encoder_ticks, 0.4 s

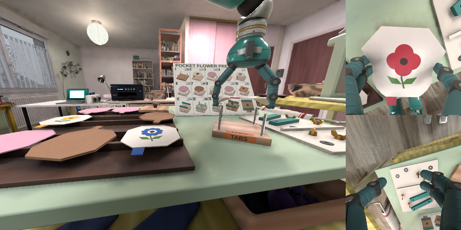R joints 133 112 -82 111 111 -104 -60, 404 -420 996, 0 0 -100, -1 100 0, 60, tips 0 -39 145, 12 38 146, -12 38 146. L joints 140 16 -95 61 -63 81 -39, 508 -144 890, 0 0 -100, -34 -94 0, 107, tips 0 62 146, 12 -62 147, -12 -62 147. Torso joints 352. Base. Camera 184 9 925, 97 9 -23, 9 -100 0
3566,3319,1110,3310,3313,860,1360,60,0,-39,145,12,38,146,-12,38,146,3645,2234,964,2746,1334,2975,1602,107,0,62,146,12,-62,147,-12,-62,147,352,0,0,2048

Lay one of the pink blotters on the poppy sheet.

3566,3319,1110,3310,3313,860,1360,60,0,-39,145,12,38,146,-12,38,146,3626,2230,954,2759,1319,2956,1602,107,0,62,146,12,-62,147,-12,-62,147,352,0,0,2048
